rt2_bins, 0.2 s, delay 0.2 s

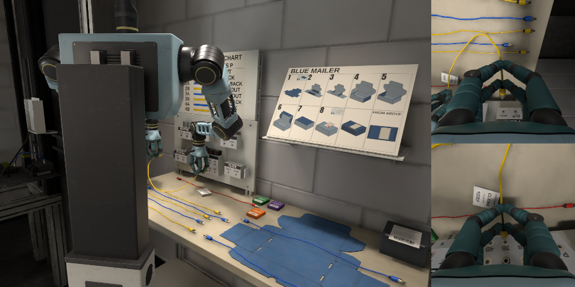R 517 -134 105, 2 -1 -100, 64 77 0, 0, tips 19 -4 132, 19 7 133, -19 8 130, -19 -8 130. L 511 102 175, 0 0 -100, 55 83 0, 0, tips 19 5 131, 19 -5 132, -19 -8 130, -19 6 129. Base. Camera -741 -359 520, 97 11 -21, 12 -99 2

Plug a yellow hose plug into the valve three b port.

0 131 126 126 127 128 128 255 128 128 128 128 128 128 128 128 128 128 128 128 128 128 128 128 128 128 255 128 128 128 128 128 128 128 128 128 128 128 128 128 128 128
